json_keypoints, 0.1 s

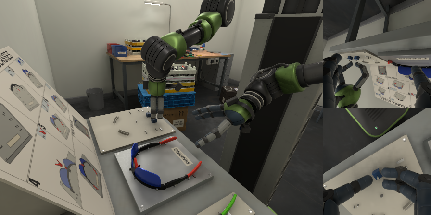R 280 -235 27, 0 0 -100, 59 81 0, 14, tips 0 -16 129, 12 16 130, -12 15 130. L 243 -71 48, 53 -63 -57, 73 68 -6, 126, tips 0 75 145, 12 -74 147, -12 -74 147. Base. Camera 614 184 313, -59 -69 -43, -77 63 4
{"right": {"points": [280.3, -235.0, 147.2, 269.7, -248.9, 27.2, 289.9, -221.1, 27.1], "thumb": [0.0, -16.1, 129.2], "index": [11.5, 15.6, 130.3], "middle": [-11.5, 15.2, 130.5]}, "left": {"points": [179.0, 4.5, 116.4, 296.4, -20.9, 43.5, 189.6, -120.2, 52.6], "thumb": [0.0, 75.2, 145.4], "index": [11.5, -74.1, 146.5], "middle": [-11.5, -74.1, 146.5]}, "base": [0.0, 0.0, 0.000]}

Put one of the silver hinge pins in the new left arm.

{"right": {"points": [280.8, -235.1, 139.8, 271.5, -247.4, 19.8, 289.3, -222.8, 19.7], "thumb": [0.0, -13.5, 128.2], "index": [11.5, 14.0, 129.9], "middle": [-11.5, 12.6, 130.0]}, "left": {"points": [178.9, 4.4, 116.5, 296.3, -20.8, 43.6, 189.6, -120.2, 52.5]}, "base": [0.0, -0.1, 0.000]}
